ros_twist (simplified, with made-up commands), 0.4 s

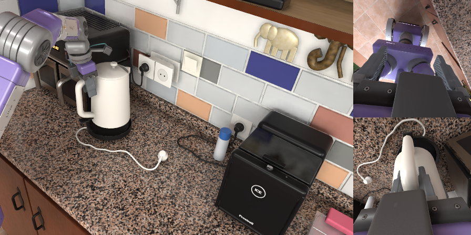R 486 -397 202, 8 -15 -99, 86 50 -1, 26. L 297 -23 382, 0 0 -100, 0 -100 0, 94. Camera -418 -503 756, 79 -18 -58, -14 -98 12

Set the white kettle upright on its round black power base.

right_twist: {linear: {x: 0.012, y: -0.007, z: 0.001}, angular: {x: -0.01, y: -0.01, z: 0.36}}
right_gripper: {position: 0.000}
left_twist: {linear: {x: 0.000, y: 0.000, z: 0.000}, angular: {x: 0.00, y: 0.00, z: 0.00}}
left_gripper: {position: 0.094}
